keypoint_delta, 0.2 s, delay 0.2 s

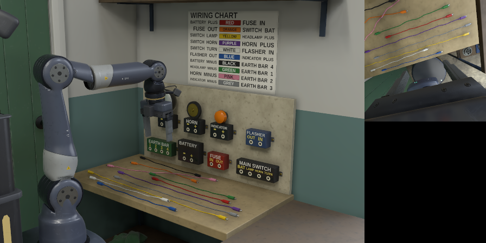R -81 403 1587, 6 100 6, 74 -1 -67, 91. Base. Camera 1432, 0 22 98, 100 0 0

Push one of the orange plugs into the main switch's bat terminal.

R496534522597486506505485578 B500500500
